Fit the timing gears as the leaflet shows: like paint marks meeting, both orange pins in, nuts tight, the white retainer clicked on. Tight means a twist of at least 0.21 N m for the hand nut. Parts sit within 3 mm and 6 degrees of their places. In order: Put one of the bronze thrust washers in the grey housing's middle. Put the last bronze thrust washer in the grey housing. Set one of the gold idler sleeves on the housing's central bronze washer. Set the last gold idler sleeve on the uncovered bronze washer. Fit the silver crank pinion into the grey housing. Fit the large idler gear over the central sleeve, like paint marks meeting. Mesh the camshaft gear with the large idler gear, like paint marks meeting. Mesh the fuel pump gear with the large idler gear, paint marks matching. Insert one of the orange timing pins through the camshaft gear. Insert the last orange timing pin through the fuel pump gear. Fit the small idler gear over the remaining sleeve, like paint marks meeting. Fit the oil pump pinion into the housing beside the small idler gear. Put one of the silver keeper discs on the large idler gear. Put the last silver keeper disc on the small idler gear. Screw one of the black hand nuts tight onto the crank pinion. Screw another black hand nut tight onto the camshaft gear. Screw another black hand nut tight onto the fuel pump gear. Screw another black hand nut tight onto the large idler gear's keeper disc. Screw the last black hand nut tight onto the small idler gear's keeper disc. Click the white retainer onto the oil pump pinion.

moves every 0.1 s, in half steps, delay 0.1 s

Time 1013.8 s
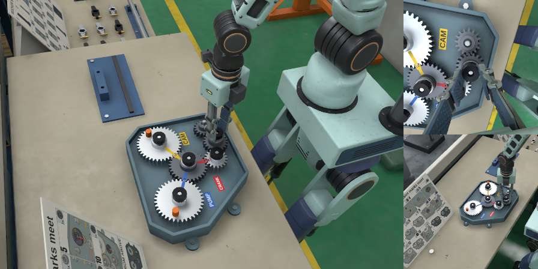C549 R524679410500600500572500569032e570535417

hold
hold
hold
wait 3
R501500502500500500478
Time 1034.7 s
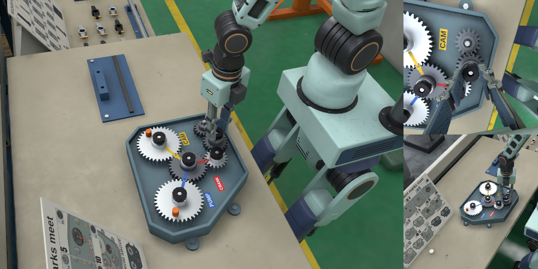C549 R524679410499600500572501569031e570534417

R499500498500498500509
hold
hold
hold
hold
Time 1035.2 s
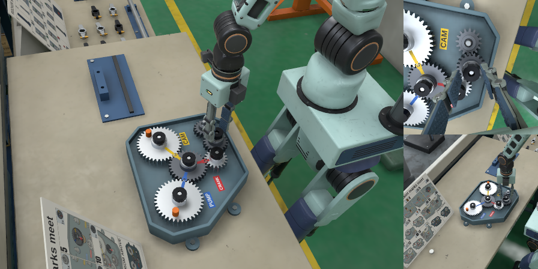C549 R523679410499600500572501570040e570535417

hold
hold
R501500502500500500478
hold
R500500500
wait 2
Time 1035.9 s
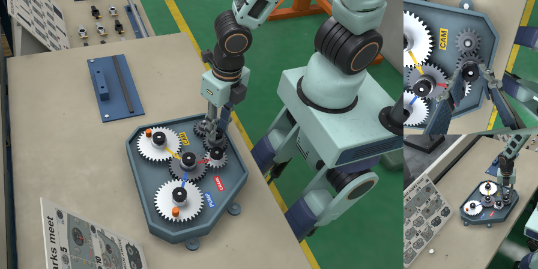C549 R524679410499600500572501570032e570534417

hold
hold
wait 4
R499500498500500500515
R499500498500500500509
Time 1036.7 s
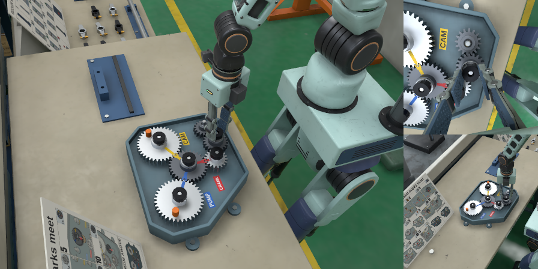C549 R524679410499600500572501570031e570534417

hold
hold
R501500502
hold
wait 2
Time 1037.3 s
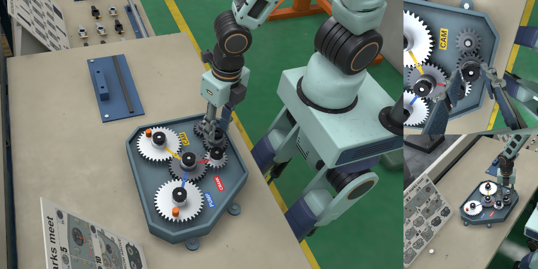C549 R524679410499600500572501570040e570534417

R500500500500500500478
hold
hold
hold
hold
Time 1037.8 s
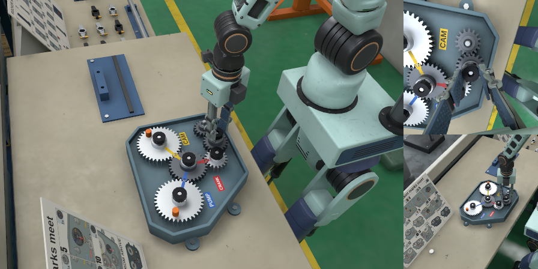C549 R524679410499600500572500570032e570534417

hold
hold
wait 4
R499500498500500500515
R499500498500500500509
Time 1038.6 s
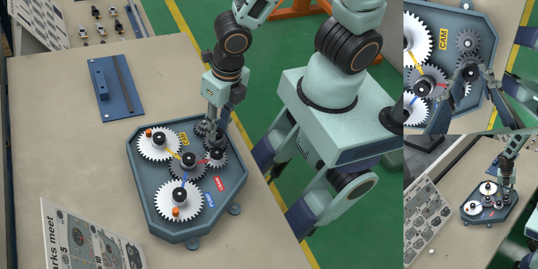C549 R524679410499600500572500570031e570534417

hold
hold
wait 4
R501500502500500500478
hold
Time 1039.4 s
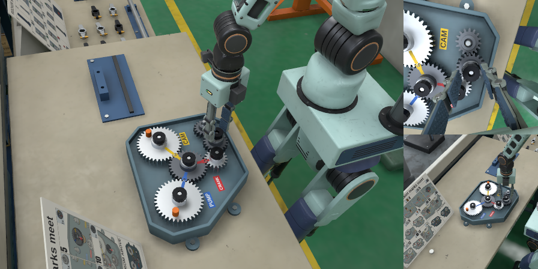C549 R524679410499600500572500570040e570535417

R500500500
hold
hold
hold
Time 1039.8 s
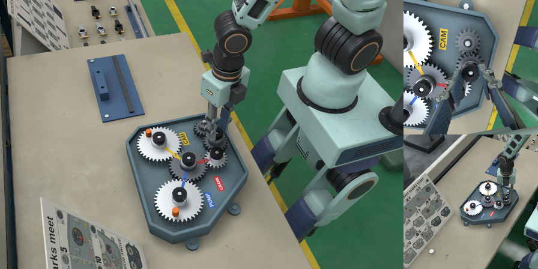C549 R524679410499600500572500570032e570534417

hold
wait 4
R499500498500500500515
R499500498500500500509
R500500500
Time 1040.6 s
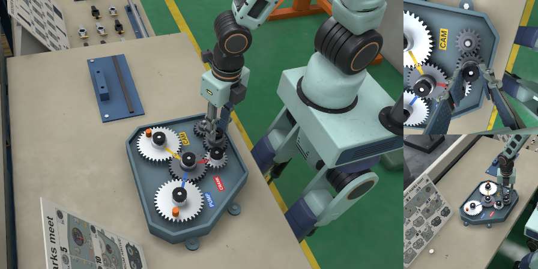C549 R523679410499600500572500570036e570535417

hold
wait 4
R500500500500500500478
hold
hold
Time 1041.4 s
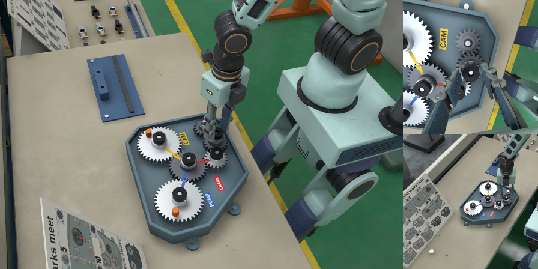C549 R524679410499600500572500570040e570534417

hold
hold
hold
hold
